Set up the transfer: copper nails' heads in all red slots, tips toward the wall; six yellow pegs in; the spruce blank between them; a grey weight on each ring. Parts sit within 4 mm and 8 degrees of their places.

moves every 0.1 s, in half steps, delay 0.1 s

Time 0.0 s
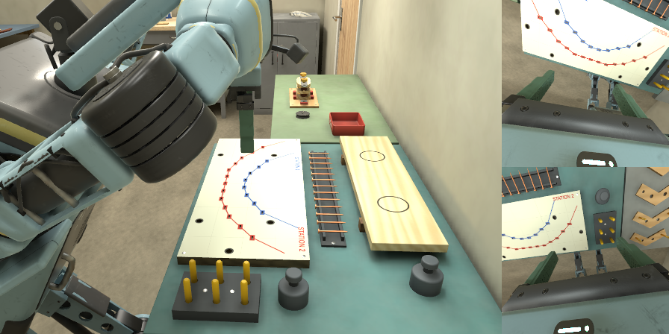C526 R499567415500600500501500400110e478532343 L486565503501600500501500400110e427520552

hold
B500501500
B500505499
B501510497
B501516496
B502521495
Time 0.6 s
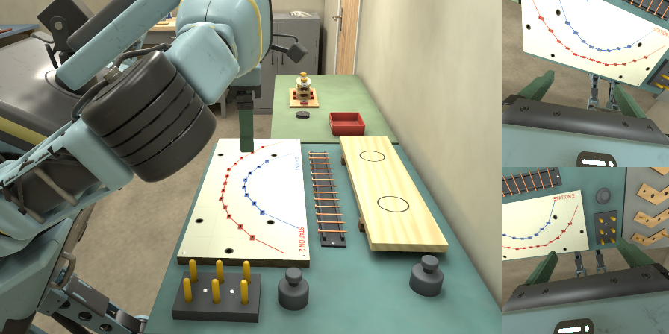C526 R499567417500600500501500400110e477532346 L486565505501600500501500400110e428520556

B502525494
B502528493
B502531493
B502533492
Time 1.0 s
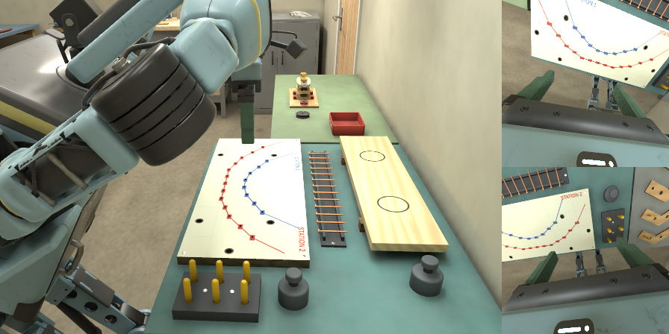C526 R499567426500600500499500400110e476532357 L488565515501600500499500400110e431520567

B503535491
B503536491
B503536491
B503535491
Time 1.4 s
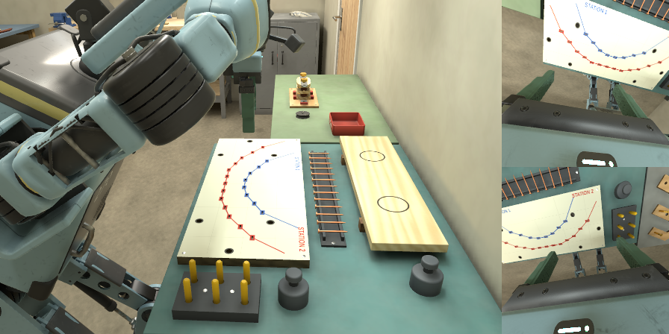C526 R500567439500600500496500400110e476532370 L492565528501600500496500400110e436520582

B503535492
B502532492
B502530493
B502526494
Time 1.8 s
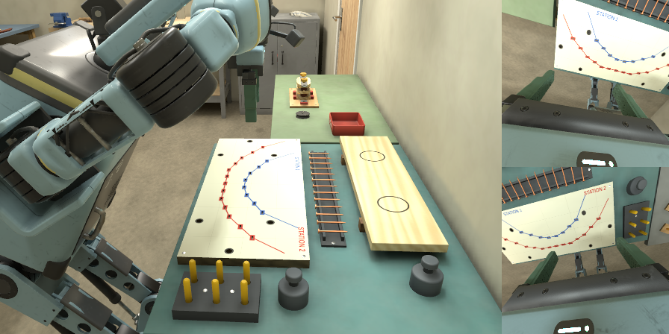C526 R502567451500600500493500400110e475532383 L495565540501600500493500400110e441520595

B502522495
B501518495
B501513496
B501508498
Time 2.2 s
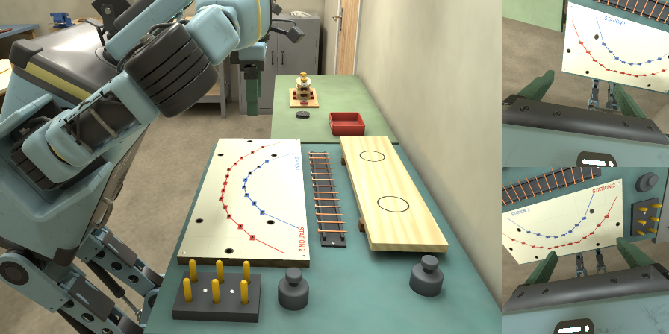C526 R502567459500600500492500400110e475532390 L497565548501600500492500400110e444520603

hold
hold
hold
hold
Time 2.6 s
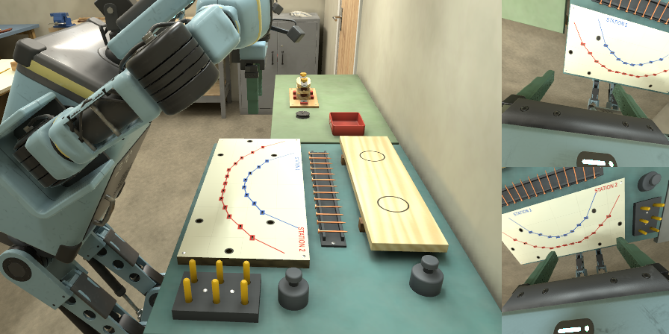C526 R503567459500600500492500400110e475532390 L498565549501600500492500400110e444520603

hold
hold
hold
hold
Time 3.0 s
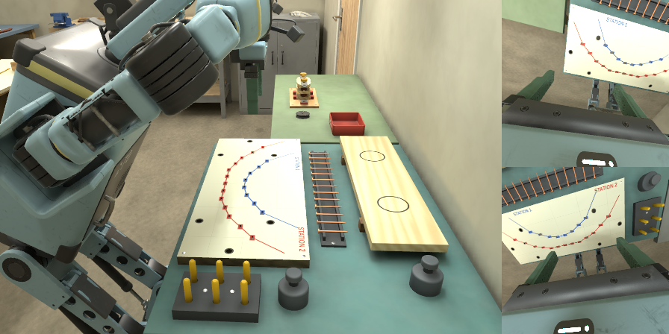C526 R503567460500600500492500400110e475532390 L498565549501600500492500400110e444520603

hold
L500500504
L501500511499498498500
L501498517499494498500
L502498523499492498500e485504509
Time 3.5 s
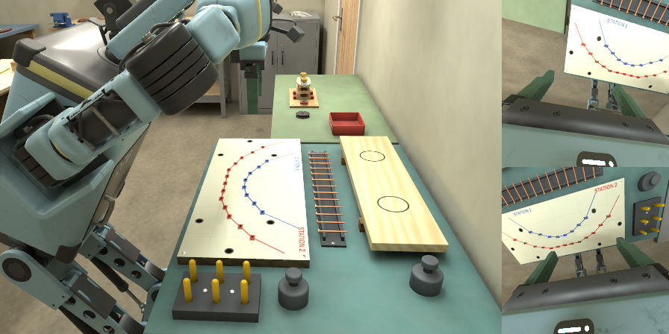C526 R503567460500600500492500400110e475532390 L498565551502600500494500400110e443521605

L503498530498490496500e479506512
L501498535496490495500e475512518
L501498539496488495500e473516522
L500500547496486495500e472520524
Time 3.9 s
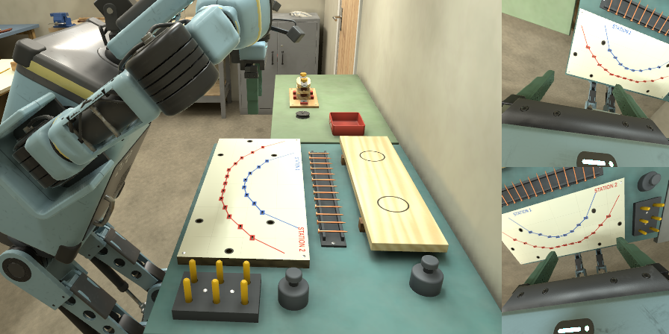C526 R503567460500600500492500400110e475532390 L498565558505600497502497400110e438524609

L500504551496486495500e470522525
L499506554494484496500e468526526
L497508555492484497500e469532528
L497512555491484495500e468538531
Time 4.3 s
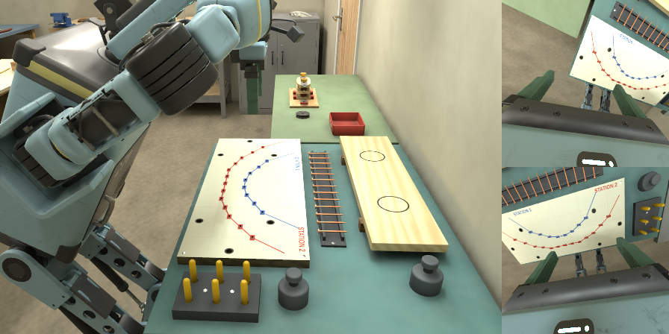C526 R503567460500600500492500400110e475532390 L498566570508599492513491401110e431530615

L496518553491484495500e470542530
L495524551490486498500e473548528
L496530548488488499500e478552528
L499536545488488499500e480556527
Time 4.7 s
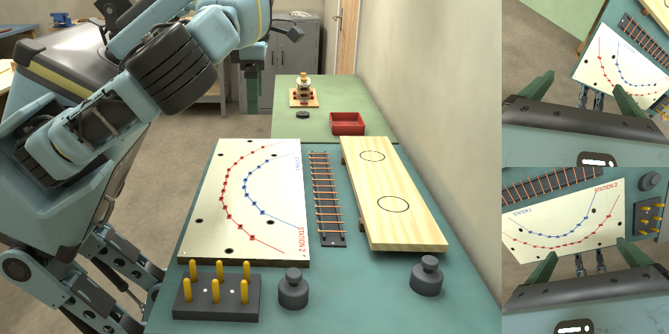C526 R503567460500600500492500400110e475532390 L497571581512598485524483404110e425541621

L500540538487490500500e487558524
L503544530487492502500
L507546519487494502500
L510550511487496502500e509564515
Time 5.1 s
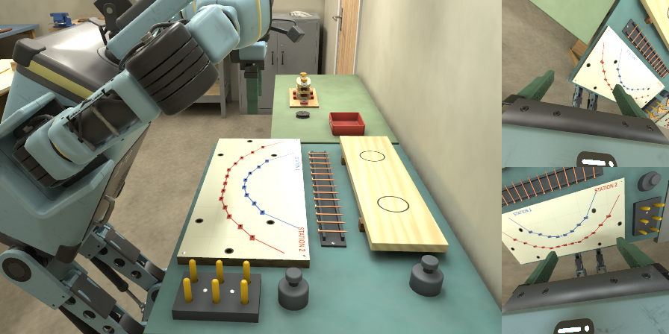C526 R503567460500600500492500400110e475532390 L498580588513596476530473408110e423554626

L513550500489500501500e521566512
L519550489490504502500e528564509
L524550480491506504500e537558504
L525548473493508503500e543554502
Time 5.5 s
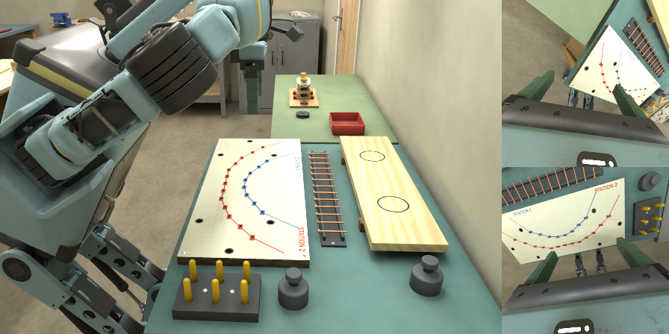C526 R503567460500600500492500400110e475532390 L502592586510594467528466410110e429568628

L528540465496510502500e547550497
Re500498500 L528536456498512501500e554540492
L532532450498514501500e557530489
L533524443499516503500e566522484
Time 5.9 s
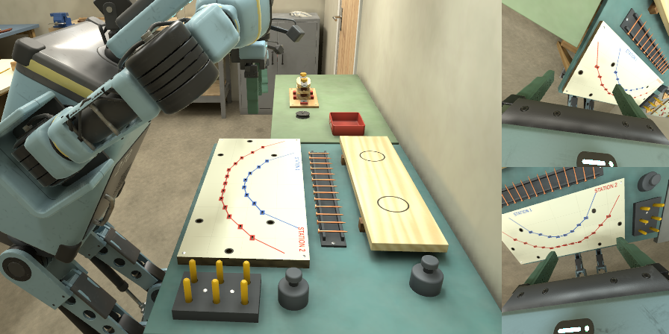C526 R503567460500600500492500400110e475532390 L508600577506593465521464409110e440577627

L530518442502516504500e564514481
L527512445504514503500e560508478
L525508446504514503500e556500478
L524506447507512501500e553490477
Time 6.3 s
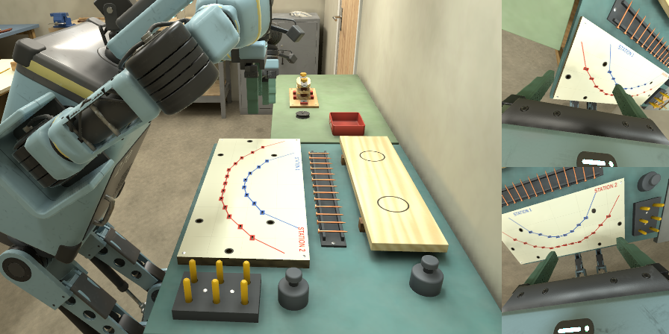C526 R503567460500600500492500400110e475531390 L515602565499594466511466406110e454579622

L521502450509512500500e551486476
L519498456511512499500e551480472
L516496459513512500500e548474471
L516494464513510498500e541472474
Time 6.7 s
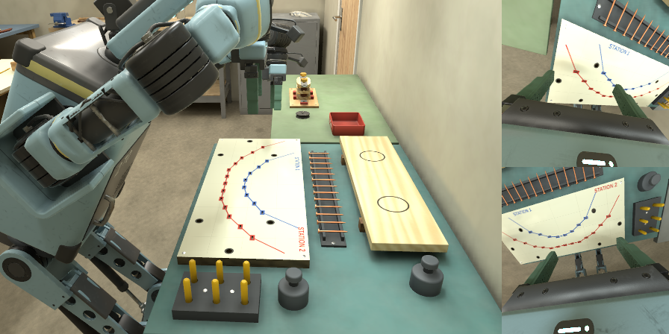C526 R503567460500600500492500400110e475531390 L519602555496597475503475403110e465575616

L516494468513508498500e538472473
L514492473514508498500e533468476
L511490477516508497500e528464476
Re499498498 L509492482514506498500e523470478
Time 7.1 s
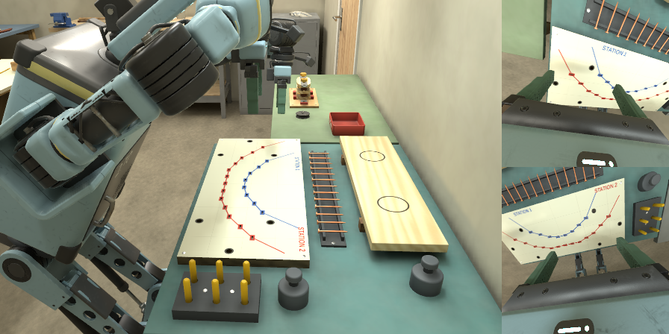C526 R503567460500600500492500400110e475532390 L522601548497599486496486401110e473568610

L511492486512504497500e516468482
L508494489512504497500e516474482
L506490490512502497500e514476482
L506494493510502498500e511482486
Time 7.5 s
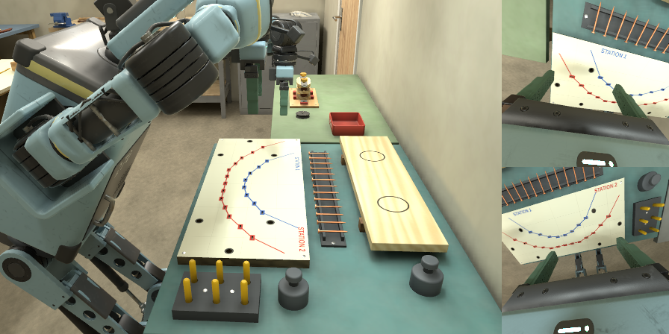C526 R503567460500600500492500400110e475531390 L524599546499600495493495400110e476562606

L505494496508502498500e506484490
L504494498
L504498498504500498500
L502500499
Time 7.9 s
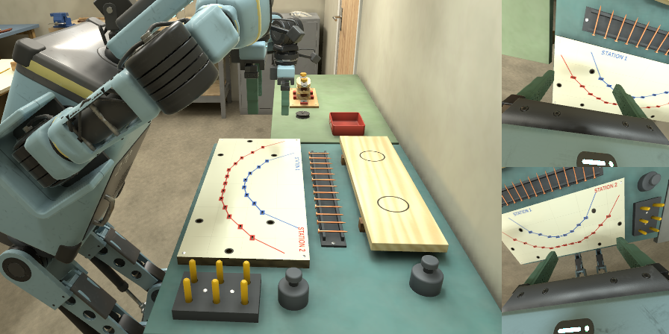C526 R503567460500600500492500400110e475531390 L525598545500600500493500400110e477559604

hold
hold
R508510503500500500460 L508510498500500500460
R518524509500500500460 L519520498500500500460
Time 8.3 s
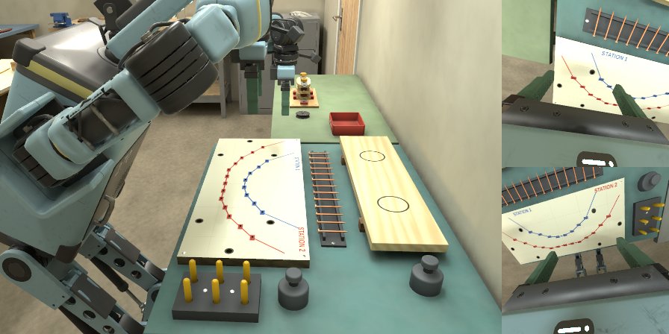C526 R503568460500600500492500400108e475532391 L525599545500600500493500400105e478560604

R532542516500500500460 L527528496500500500460
R543556522500500500460 L531532496500500500460e514506487
R552570526500500500460 L531534496500500500460e514506487
R558578528500500500460 L531532496500500500460e514508487
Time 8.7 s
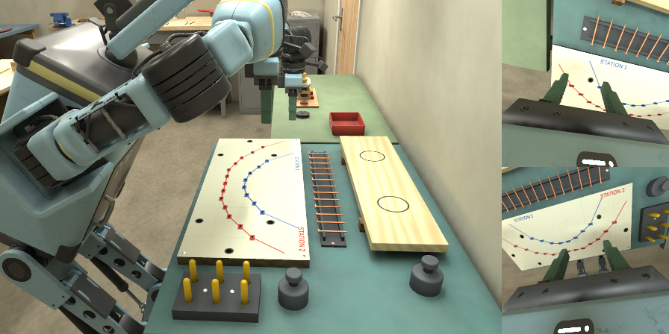C526 R512579464500600500492500400050e481538395 L532605544500600500493500400047e481561601

R560580529500500500471 L531534494
R560580529 L531534494
R558578530 L531532496
R559580532 L530532497
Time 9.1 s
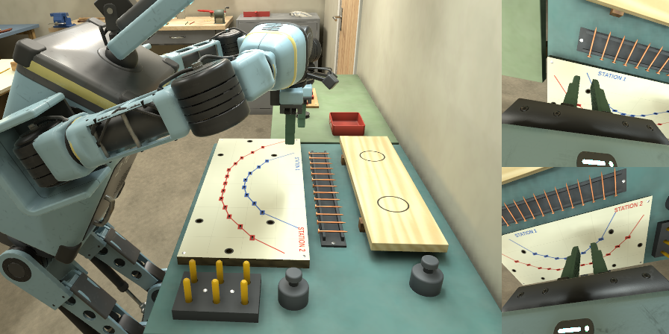C526 R525597471499600500492500400021e487548404 L538613543500600500493500400022e484564597

R561580531 L530534497
R560580529501498497500e517540550 L531534494
R558580530e516542557 L529536495
R556578529 L529534495
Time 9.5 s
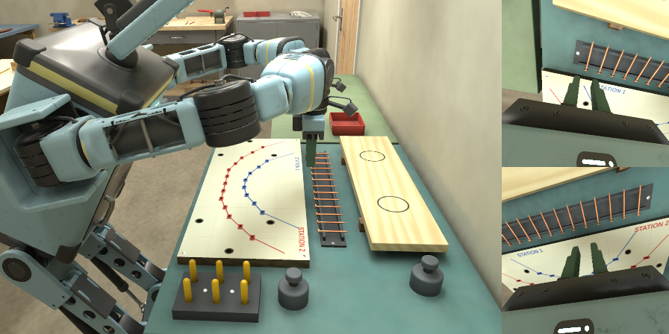C526 R538615477500600500492500400021e492558416 L545620542500600500493500400022e488567593

R550572525 L527536496
R539562517 L523538498
R525546510 L517534499
R512534506 L510528498
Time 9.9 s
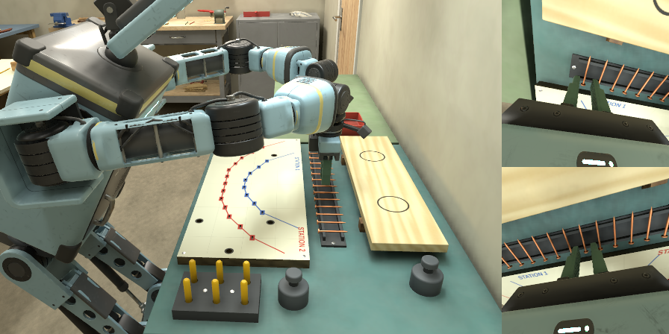C526 R547628481500600500492500400021e493568426 L550628541500600500493500400022e491571590

R504520503 L504520498
R501510502 L502510499
R500504500 L500504500
hold
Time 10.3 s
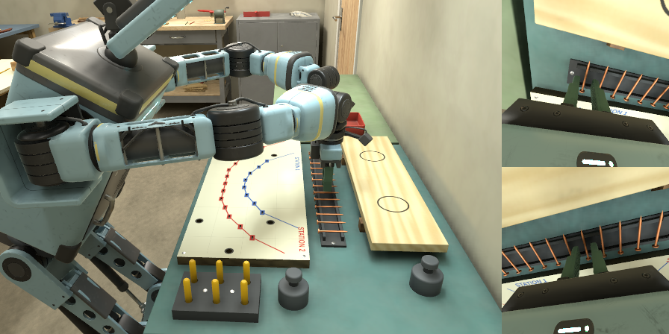C526 R547631481500600500492500400021e493569427 L551631541500600500493500400022e491572589

hold
hold
R501510502 L503510501500502500500
R501520502 L507518501
R501520502 L504518500
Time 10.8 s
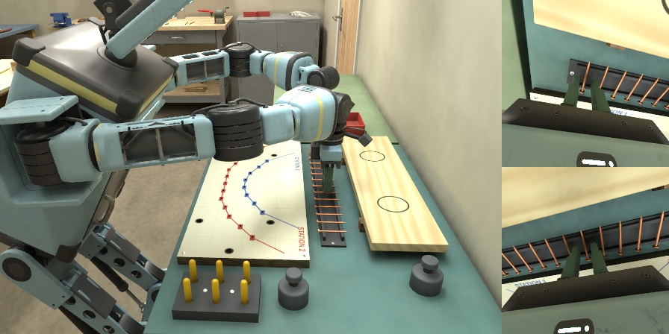C526 R547633481500600500492500400021e493571427 L551632541500600500492500400022e491573589

R500512500 L503512501
R500506500 L500506500
hold
R500500500
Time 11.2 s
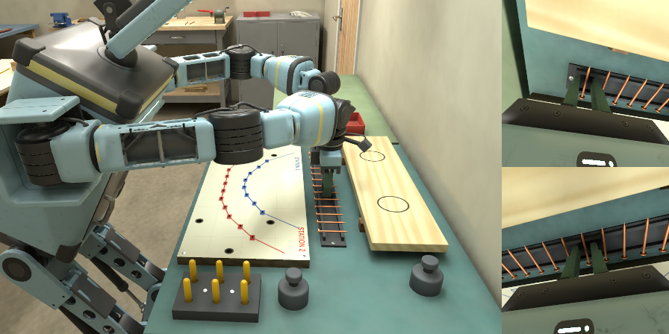C526 R547635482500600500492500400021e493572427 L552635541500600500492500400022e491574589

R500500500500500500479 L500500500500500500478
hold
hold
hold
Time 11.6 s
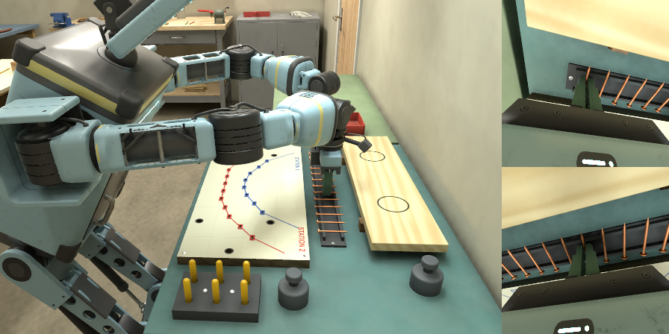C526 R547635482500600500492500400003e493572427 L552635541500600500492500400003e491574589

R500498500 L500498500
R498486501 L498486501
R494472501 L496472502
R471462500 L483464506e488476517
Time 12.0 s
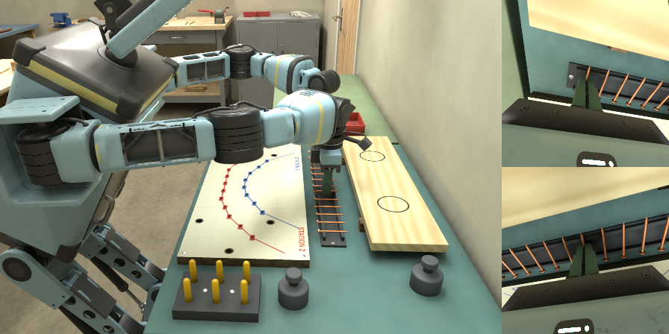C526 R547632482500600500492500400003e493570427 L551632541500600500492500400003e491573589

R447460501 L467466509
R424468503 L455472512
R411484504 L450484515
R404496503499500503500 L446492517
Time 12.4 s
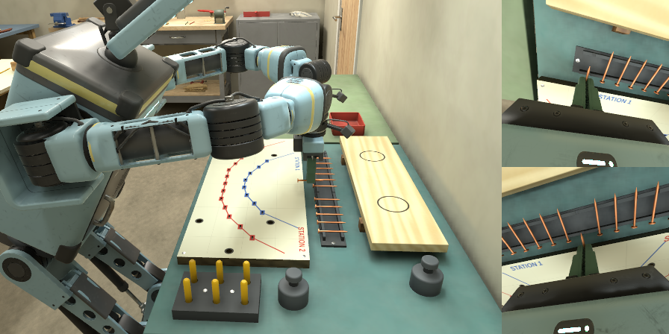C526 R532626482501600500493500400003e493563416 L542626544500600500492500400003e486570597

R404498503e495478467 L446496517
R402500504e494478474 L446498517e484496518
R402500504e494482478 L444500518
R404502503e496488486 L442502518
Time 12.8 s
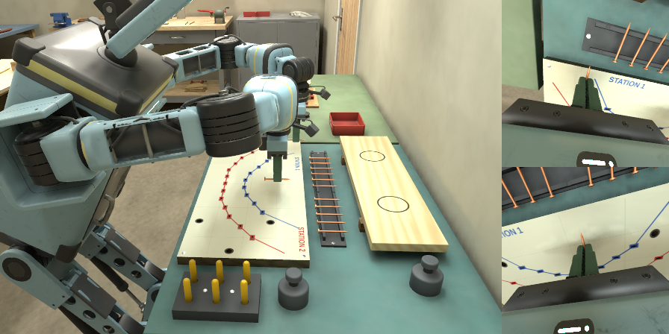C526 R511626483500600500492500400003e491559410 L530626548500600500492500400003e479569605

R405500505e496486491 L446500517
R413506503e497490495 L446504517
R428510503e499494503 L448508516
R451514503 L461514512
